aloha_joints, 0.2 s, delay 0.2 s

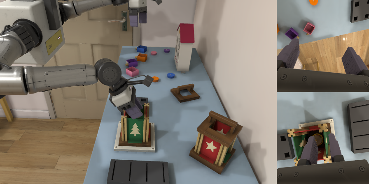R joints 110 78 -112 102 -100 58 27, 545 -493 161, 52 0 -86, 1 -100 0, 27. L joints 102 16 -76 85 100 -100 -128, 529 -1 323, 6 -13 -99, -36 -93 10, 94. Torso joints 503. Base. Camera 571 -1062 617, -3 83 -55, 100 5 1
[1.789, 0.276, -1.326, 1.490, 1.747, -1.740, -2.242, 1.00, 1.916, 1.359, -1.950, 1.783, -1.748, 1.020, 0.477, 0.28, 0.503, 0.000, 0.000, 0.000]

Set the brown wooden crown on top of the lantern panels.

[1.788, 0.276, -1.326, 1.490, 1.746, -1.739, -2.243, 1.00, 1.919, 1.186, -1.965, 1.739, -1.728, 0.993, 0.541, 0.38, 0.504, 0.000, 0.000, 0.000]
